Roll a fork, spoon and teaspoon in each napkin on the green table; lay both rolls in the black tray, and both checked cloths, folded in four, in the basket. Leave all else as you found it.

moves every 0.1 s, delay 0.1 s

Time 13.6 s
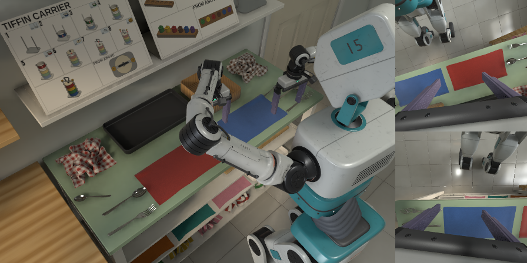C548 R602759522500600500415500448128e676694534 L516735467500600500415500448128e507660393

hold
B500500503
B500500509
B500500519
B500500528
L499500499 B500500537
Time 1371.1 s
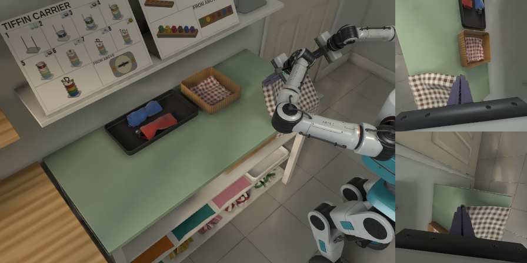C548 R634748590462581544553558438002e733703573 L580746546462581544447442562002e578700447

R491510511501500501500 L490511511501500501500
R492510510 L491511510
R492510509 L492511508501500501500
R492510509501500500500 L492510508e501501503
R493510509 L493511508
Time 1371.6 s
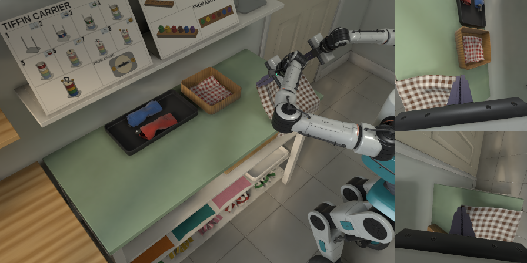C548 R629754595461581544553559439002e729706573 L574753552461580545448441561002e579703450

R494510508501500501500 L493510508501500501500
R494510508501500501500 L493511508
R493510508501500501500 L492511508
R493509508 L493511508
R494509508 L493510508501500501500
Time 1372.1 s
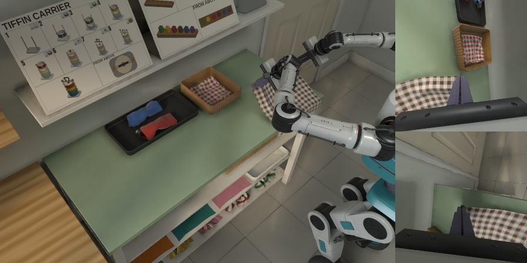C548 R625759600460580546552561440002e727709572 L570759557460580546448439560002e580705453

R495507507501500501500 L494508507
R495505506 L495505505
R497502505 L496503504
R498500503 L497501503
hold
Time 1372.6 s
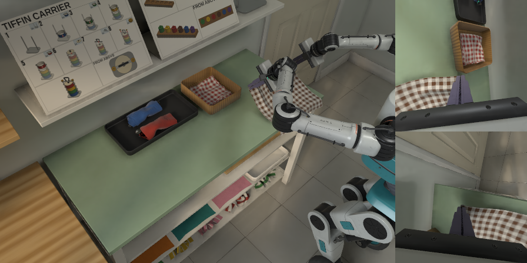C548 R622763603459579546551562441002e725711571 L567763560460579546449438560002e581707455

hold
R500500500 L500500500
hold
hold
hold
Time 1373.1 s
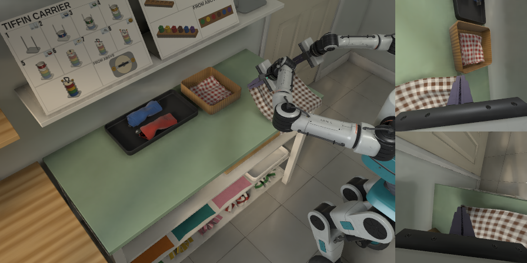C548 R622762604459579546551562441002e724711571 L567763561460579547449438560002e581707455

hold
R500500501 L499500500
hold
R499500501
hold
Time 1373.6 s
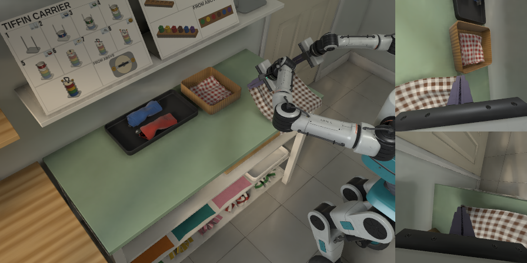C548 R622763604459579546551562441002e724711571 L567763561460579547449438560002e581707455

hold
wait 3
L499500501
R500500501 L498500502
R499500502 L498500502
R498500503 L497500502
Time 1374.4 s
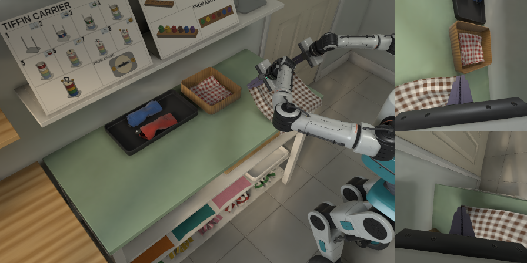C548 R621763604459579546551562441002e724711571 L567763561460579547449438560002e581707456

R498500503 L497500503
R498500503 L497500503
R498500502 L498500502
R499500502 L498500502
hold
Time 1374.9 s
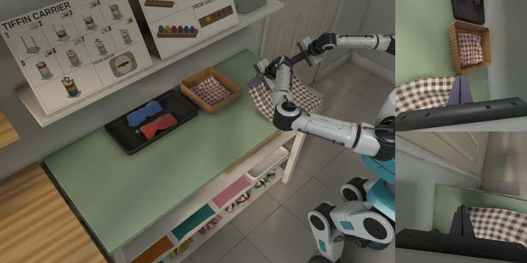C548 R620763605459579546551562440002e723711570 L565763563460579546448439560002e581707457

hold
hold
hold
hold
hold
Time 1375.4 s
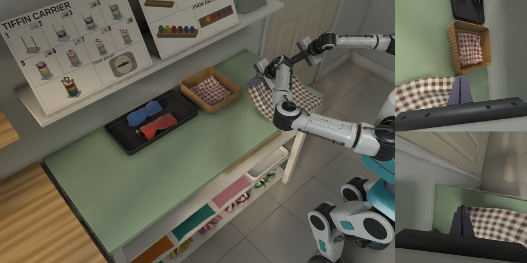C548 R620763606459579546551562441002e723711570 L565763563460579547449438560002e581708457

hold
hold
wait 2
L500500499
R502499498500501499500 L502499497
R505499496 L505498495499500499500
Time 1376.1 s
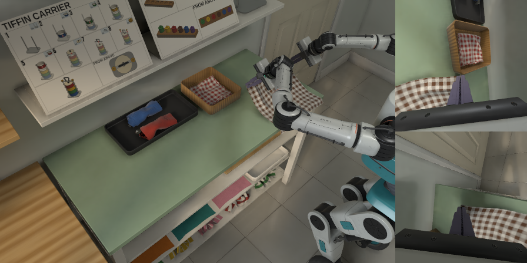C548 R620763606459579546551562440002e723711570 L565763563460579547449438560002e581708457

R508498492499500499500e504495502 L508496491
R510497490498500498500e507493503 L511494488498500499500
R512497488498500498500 L513494486498500499500e497496493
R513498488497500498500 L513494486498500498500
R512495488497500498500 L513492486498500498500
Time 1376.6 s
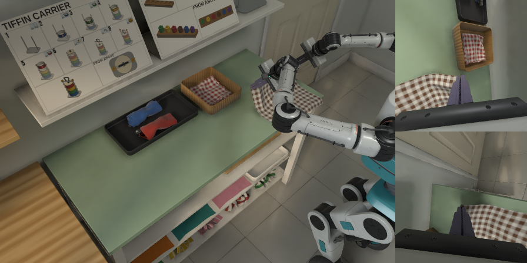C548 R625761601461581545553559439002e726709572 L571760557461580545448441561002e580706454

R513497488497500497500 L513495486497500498500
R512497488498500497500 L512495486497500498500
R513497488498500497500 L513495486497500498500
R513498488497501497500 L513495486497500498500
R512500488497501498500 L513495486497500498500
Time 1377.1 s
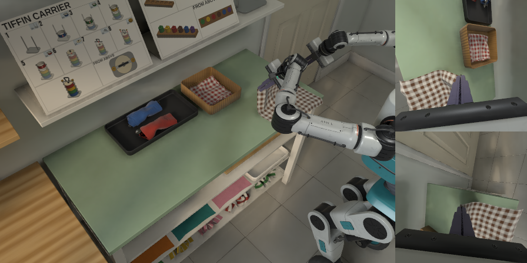C548 R632759594465584541555554436002e730707573 L578757549464584541446445564002e579704450

R511504488498500498500 L513499486497500498500
R511506489498500498500 L512503486498500497500
R511509489498500498500 L512507486498499498500
R510510489498500498500 L512509487498500498500
R510511490498500498500 L511511487498500498500e499501496
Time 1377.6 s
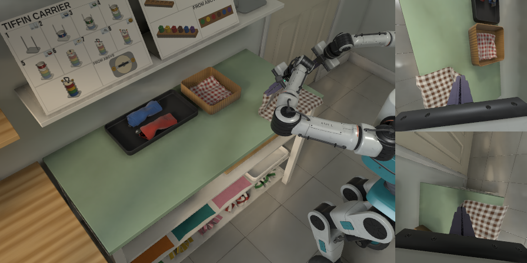C548 R638762587467587537557549434002e734708574 L585758542467587538443450566002e578703447

R509511490498500498500 L510512487498500498500e499501496
R509512490 L510513488498500499500e499501496
R509512490499500498500 L510514488498500499500e499505497
R509512491498500498500 L510513489498500499500e499505497
R509512491 L509513489498500498500
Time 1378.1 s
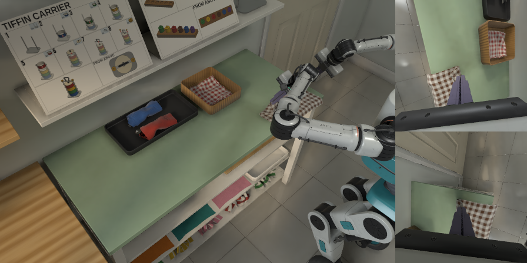C548 R643768581470589535558546433002e736710574 L591765535470588535442453567002e577705445

R509513490499500499500 L509514489498500498500
R509513491498501498500 L509514489498500499500
R508512491 L509514489498500499500
R508511491499500498500 L509514489
R508511492 L508513489499500499500
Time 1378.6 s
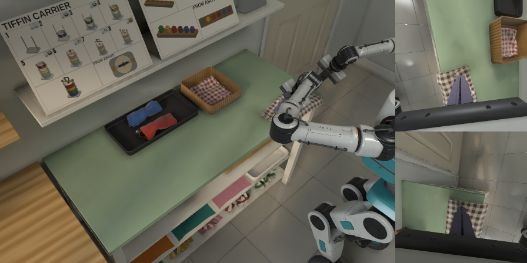C548 R647775576472590532559543431002e738713574 L596772529472590533441457568002e577708443

R507511493498500499500 L508512490498500498500
R507510492498500499500 L508512491
R507509493499500498500 L508511491498500499500
R507508493499500498500 L507510491
R506508493 L506509492499500499500
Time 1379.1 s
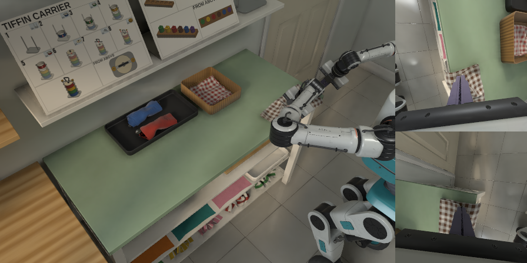C548 R651780572474592530560540431002e740716574 L601779524474592531441460570002e576711442

R505507494499500499500 L506508493499500499500
R504505495 L505507494499500499500
R504504496 L504507494499500499500
R504504496499500499500 L504506495499500499500
R503503497 L503504496
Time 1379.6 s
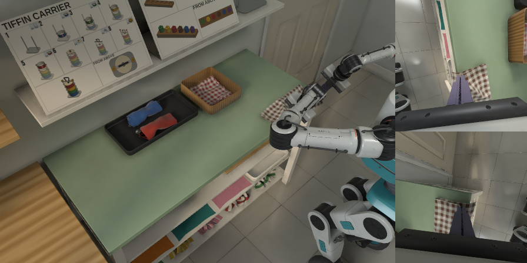C548 R654783569475592529560538430002e741717574 L604783521475592529440462570002e576713440

R502502499 L502503497499500500500
hold
R501501500
hold
hold
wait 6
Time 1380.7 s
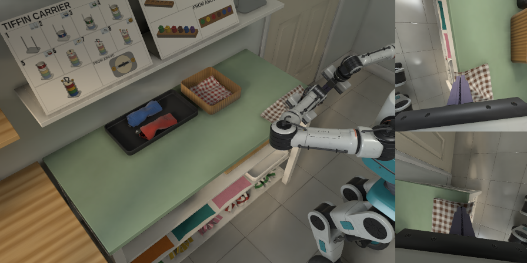C548 R654784568475593528561538430002e742718574 L604784520475593529440462570002e576714440

hold
R501501499 L500501500
R502502499 L500502499
R503503498 L501504499
R503503497 L501505499
R503504497 L500505500
R502504497 L500505500
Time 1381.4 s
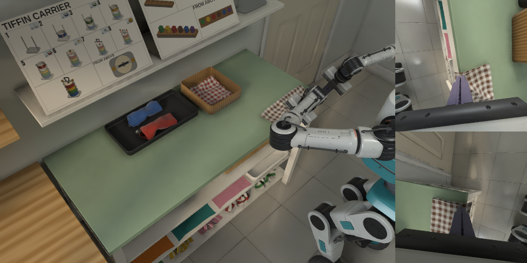C548 R655785567475593528561538430002e742718574 L605785519475593528440462570002e577714440

R501504498 L500504500
R500504500 L500503500
R500503500 L500503500
R500502500
L500501500
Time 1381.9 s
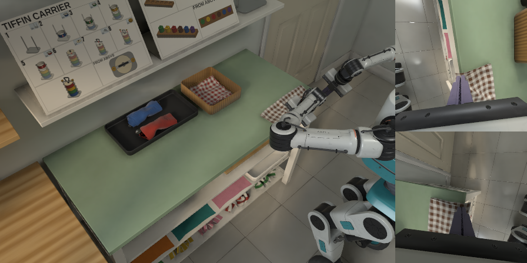C548 R656787566475593528561538430002e742719574 L605788520475593528440462570002e577715441

hold
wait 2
R501500500500500500510 L500499500500500500510
R501500499500500500509 L500499499500500500509
R501499498 L501499498
R502499498500500500507 L502499498500500499515
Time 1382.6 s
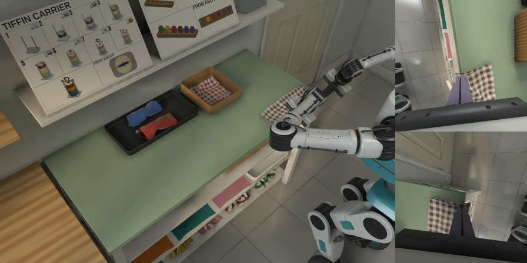C548 R656788566475593528561538430010e743719574 L605788519475593529440462570002e577716440

R502498498 L502498498
R502498497500500500512 L502498498500500500512
R502498497 L502499498
R502499497500500500507 L503499497500500500507
R502499497 L503499497
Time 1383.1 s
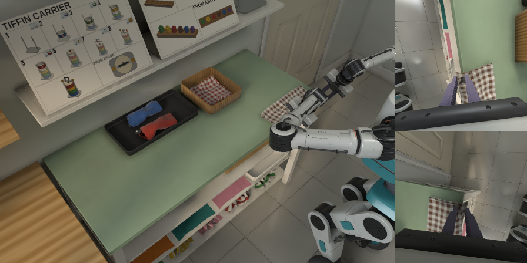C548 R657787565475593529561538430023e743719574 L606787518476593529439462570023e577715440

R503499497500500500504 L503498497500500500504
R503497497 L502497497
R502496497 L502495497
R502493498 L502493498
R502491499 L502492498
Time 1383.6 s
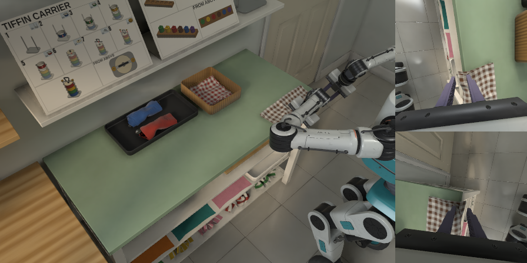C548 R658785563475593529561538430034e744719574 L607785517476593529439462570034e576715439

R501492499 L501492499
R501494499 L500494499e499492500
L500497499e500495501
R500499500
hold
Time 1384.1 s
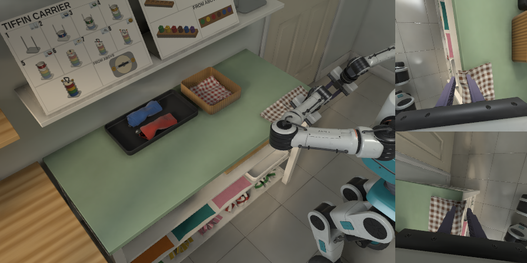C548 R659782562475593529561538430034e744717574 L608782516476593529439462570034e576712439

hold
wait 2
B501500496
B503500482
L501500501 B505500465
R501500501 B506500450
